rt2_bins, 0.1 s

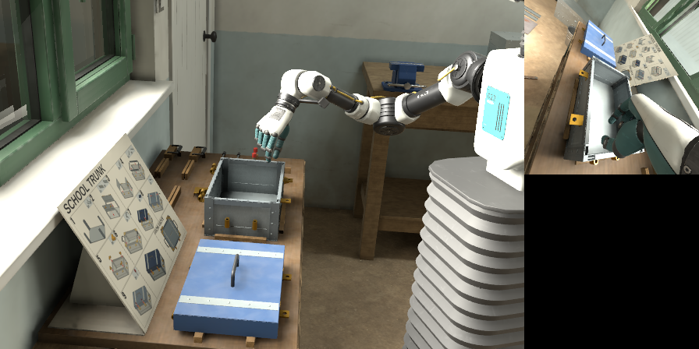R 496 -387 163, 9 -7 -99, 72 69 2, 13, tips 15 27 124, 15 67 125, 7 43 74, -10 40 66, -21 39 60. Base. Camera 972 1138 765, -26 -89 -38, -96 26 4

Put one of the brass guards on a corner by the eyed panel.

0 126 122 128 127 127 142 220 128 128 128 128 128 128 128 128 128 128 128 128 128 128 128 128 128 128
